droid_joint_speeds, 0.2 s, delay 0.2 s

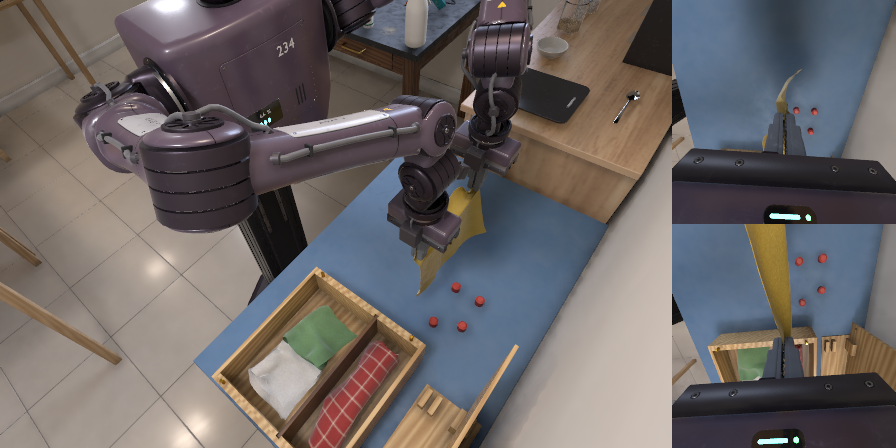R joints 110 4 -111 96 -68 18 87, 424 42 262, 0 0 -100, 100 10 0, 2. L joints 124 54 -129 123 -71 10 69, 403 241 264, 0 0 -100, 100 10 0, 2. Torso joints 821. Base. Camera 651 -292 901, -48 34 -80, 69 72 -10

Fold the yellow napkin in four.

[-0.01, 0.02, 0.00, 0.01, 0.01, -0.01, -0.01, 1.00, -0.02, 0.02, -0.01, -0.01, 0.01, -0.02, -0.03, 0.97, 0.000, 0.000, 0.000, 0.00]
